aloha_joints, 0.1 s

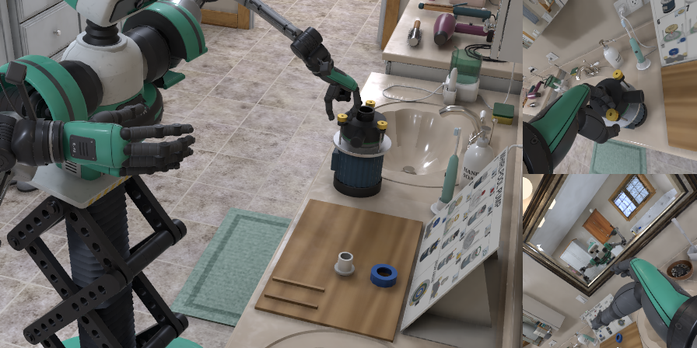R joints 20 51 40 117 -80 68 -112, 425 -334 585, 31 95 -4, 95 -31 6, 96, tips 15 -12 123, 21 106 124, 4 106 125, -13 107 122, -28 104 102. L joints 57 115 -66 126 60 -57 73, 357 514 226, -2 -1 -100, -72 -69 2, 31, tips 15 -24 124, 24 -70 125, 7 -71 125, -10 -40 66, -21 -39 59. Torso joints 285. Base. Camera 1016 -1106 1077, -41 75 -51, 87 50 4
[0.994, 2.014, -1.145, 2.199, 1.054, -0.994, 1.267, 0.32, 0.015, -0.024, 0.124, 0.024, -0.070, 0.125, 0.007, -0.071, 0.125, -0.010, -0.040, 0.066, -0.021, -0.039, 0.059, 0.356, 0.888, 0.691, 2.041, -1.404, 1.179, -1.947, 1.00, 0.015, -0.012, 0.123, 0.021, 0.106, 0.124, 0.004, 0.106, 0.125, -0.013, 0.107, 0.122, -0.028, 0.104, 0.102, 0.285, 0.000, 0.000, 0.000]

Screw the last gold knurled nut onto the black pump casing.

[0.967, 1.818, -1.039, 2.155, 0.986, -1.467, 1.749, 0.33, 0.015, -0.024, 0.124, 0.024, -0.070, 0.125, 0.007, -0.070, 0.125, -0.010, -0.040, 0.066, -0.021, -0.039, 0.059, 0.356, 0.889, 0.689, 2.040, -1.404, 1.179, -1.947, 1.00, 0.015, -0.012, 0.123, 0.021, 0.106, 0.124, 0.004, 0.106, 0.125, -0.013, 0.107, 0.122, -0.028, 0.104, 0.102, 0.285, 0.000, 0.000, 0.000]
